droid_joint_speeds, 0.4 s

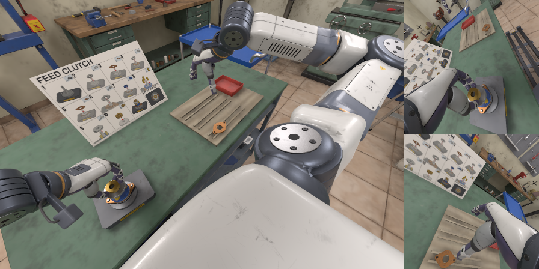R joints 68 101 -54 129 78 -71 43, 417 -428 232, 0 0 -100, 98 -19 0, 96, tips 15 -12 123, 23 106 124, 6 106 125, -10 40 66, -21 39 60. L joints 110 32 -118 126 71 -34 36, 399 -7 114, 0 1 -100, -36 93 1, 29, tips 14 -24 124, 24 -68 125, 6 -69 125, -10 -42 57, -22 -41 51. Torso joints 704. Base. Camera 100 -58 549, 41 -47 -78, -75 -66 0

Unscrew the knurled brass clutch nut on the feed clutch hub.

[0.00, 0.00, -0.01, -0.01, 0.00, 0.01, -0.01, 0.00, 0.000, 0.000, 0.000, 0.000, 0.000, 0.000, 0.000, 0.000, 0.000, 0.000, 0.000, 0.000, 0.000, 0.000, 0.000, -0.43, -0.21, 0.48, 0.24, -0.75, -1.43, 1.87, 0.85, 0.001, -0.005, 0.000, 0.000, 0.000, 0.000, 0.000, 0.005, 0.000, 0.001, -0.005, -0.002, -0.002, -0.004, -0.001, 0.001, 0.000, 0.000, 0.000]
